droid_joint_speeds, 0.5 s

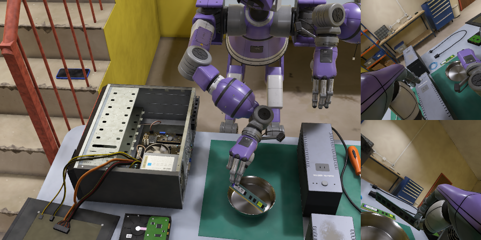R joints 134 7 -116 76 25 -82 111, 748 -44 103, 58 -25 -77, 71 -30 63, 0, tips 16 43 124, 22 56 125, 6 54 125, -10 43 56. L joints 150 47 -74 103 81 -97 53, 551 176 310, 0 0 -100, -100 0 0, 96, tips 15 12 123, 21 -106 124, 4 -106 125, -13 -107 122. Torso joints 240. Camera 1593 -17 1194, -70 -15 -70, -15 99 -7

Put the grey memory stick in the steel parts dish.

[-0.10, -0.04, -0.03, -0.07, -0.06, 0.00, 0.21, 1.00, -0.002, -0.002, 0.002, -0.002, -0.011, -0.007, 0.000, 0.000, 0.000, 0.000, 0.000, 0.000, 0.00, 0.00, 0.00, 0.00, 0.00, 0.00, 0.00, 0.00, 0.000, 0.000, 0.000, 0.000, 0.000, 0.000, 0.000, 0.000, 0.000, 0.000, 0.000, 0.000, 0.000]
